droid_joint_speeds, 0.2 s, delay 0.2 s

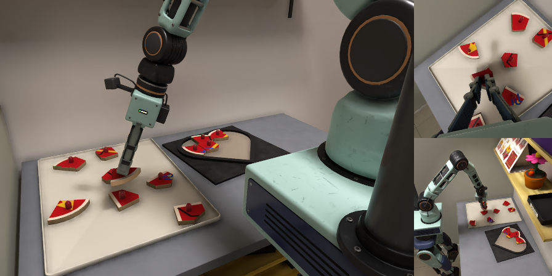R joints 1 39 28 121 -7 9 -43, 445 247 887, 14 34 -93, 93 -38 0, 12. Torso joints 409. Base. Camera -178 370 1227, 80 -43 -41, -47 -88 2

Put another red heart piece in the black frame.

[-0.59, -0.12, -0.77, 0.01, 0.52, -0.16, 0.78, 0.95, 0.000, 0.000, 0.000, 0.00]
